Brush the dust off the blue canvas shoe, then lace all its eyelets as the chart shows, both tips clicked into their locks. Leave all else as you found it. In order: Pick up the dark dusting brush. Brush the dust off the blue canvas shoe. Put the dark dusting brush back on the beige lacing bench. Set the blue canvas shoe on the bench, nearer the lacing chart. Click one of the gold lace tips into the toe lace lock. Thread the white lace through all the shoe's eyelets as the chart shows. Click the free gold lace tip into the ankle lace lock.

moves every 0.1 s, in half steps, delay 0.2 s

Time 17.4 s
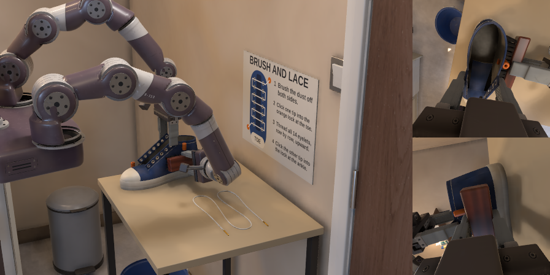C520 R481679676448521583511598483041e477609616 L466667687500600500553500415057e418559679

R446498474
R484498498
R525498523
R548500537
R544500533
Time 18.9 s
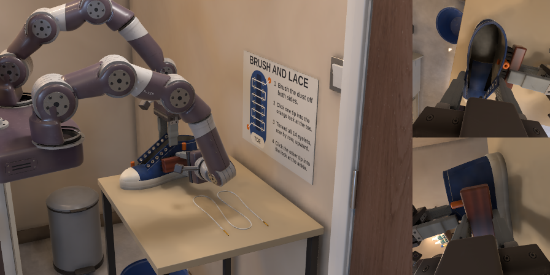C520 R479679675447521582511598483041e477606615 L466667687499600501553501415057e418560679

hold
hold
R475498488
R452500474
R442500467
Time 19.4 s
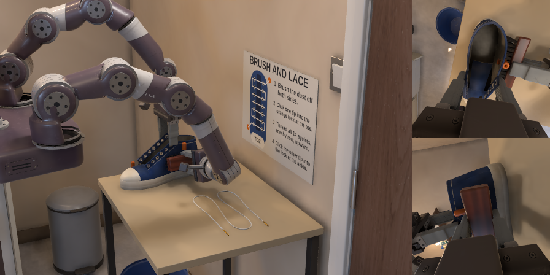C520 R481679676448521583511598483041e477608616 L466667687500600501553501415057e418559679

R448500473
R484500498
R525498523
R548498537
R545500534
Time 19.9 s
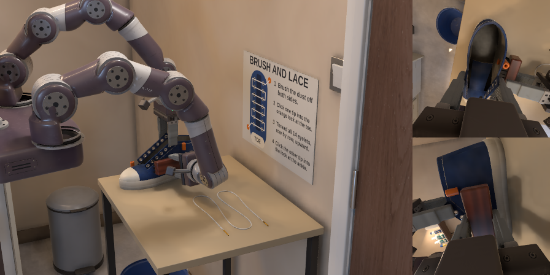C520 R473679671447521582511598482041e476604614 L466667687499600501552501415057e418559679

R514502514504500501500
R483504491508498506500
R466506480510494507500
R469506483508494506500
R501504507506496503500
